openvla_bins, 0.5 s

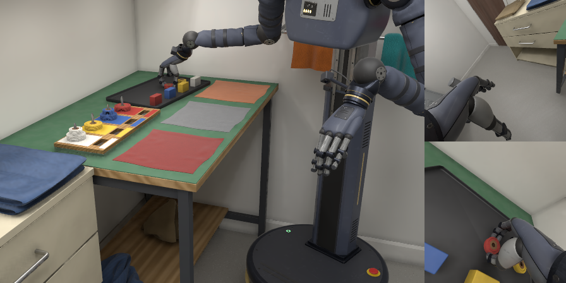R -182 -241 2100, -1 92 38, -87 -19 45, 32, tips 15 23 124, 24 70 125, 7 70 125, -10 41 58, -21 40 53. L 279 45 1166, 0 93 38, 71 -27 65, 96, tips 15 12 123, 21 -106 124, 4 -106 125, -13 -107 122, -28 -104 102. Base. Camera 596, 0 -93 -38

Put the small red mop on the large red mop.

125 77 100 128 128 128 46 128 128 128 128 128 128 128 128 128 127 129 128 128 129 127 128 128 128 128 128 128 255 128 128 128 128 128 128 128 128 128 128 128 128 128 128 128 128 128 128
